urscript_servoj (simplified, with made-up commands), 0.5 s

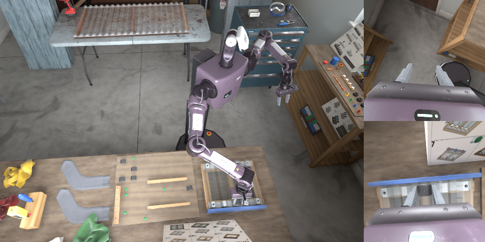R joints 74 49 -86 72 -71 -21 147, 591 -368 102, 20 -16 -97, -61 -79 1, 37. L joints 89 111 -94 133 -64 -5 91, 356 386 204, 35 -12 -93, -34 -94 -1, 62. Torso joints 790. Base. Camera 612 -854 1404, -42 39 -82, 67 75 2
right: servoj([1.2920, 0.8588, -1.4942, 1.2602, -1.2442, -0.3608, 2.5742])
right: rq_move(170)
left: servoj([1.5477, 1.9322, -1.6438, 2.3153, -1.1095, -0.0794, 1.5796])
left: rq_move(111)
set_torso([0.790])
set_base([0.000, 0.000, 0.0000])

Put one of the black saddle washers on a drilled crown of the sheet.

right: servoj([1.2797, 0.8468, -1.4970, 1.2445, -1.2277, -0.3637, 2.5679])
right: rq_move(192)
left: servoj([1.5473, 1.9317, -1.6439, 2.3142, -1.1097, -0.0793, 1.5795])
set_base([0.000, 0.000, -0.0002])
